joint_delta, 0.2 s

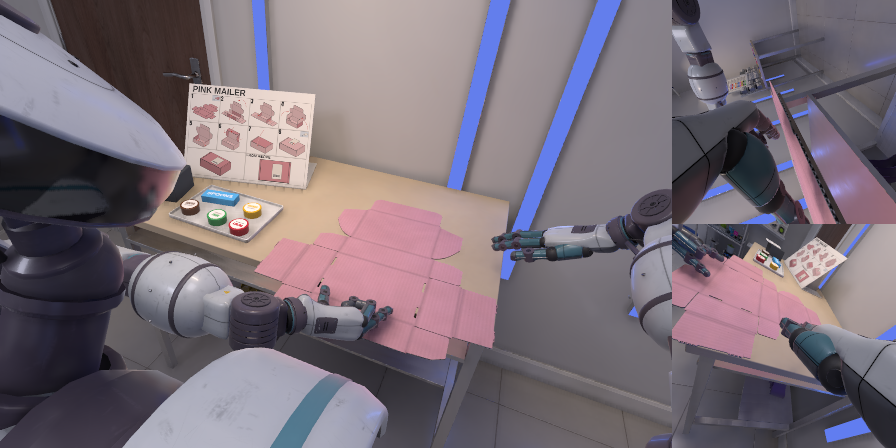R joints 90 52 -41 67 100 -85 -65, 819 -450 863, 1 6 -100, 33 94 6, 35, tips 73 128 91, 38 177 120, 6 189 125. L joints 85 37 -88 134 -15 -60 -3, 603 -81 832, 94 2 -33, -2 100 0, 85, tips 21 14 152, 22 -129 153, 8 -55 93. Torso joints 352. Base. Camera 43 -249 1445, 76 30 -58, 39 -92 4

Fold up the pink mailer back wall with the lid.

R510451499410506499431501t500500500i500500500m500500500 L496500499497495503501499t500500500i500500500m500500500
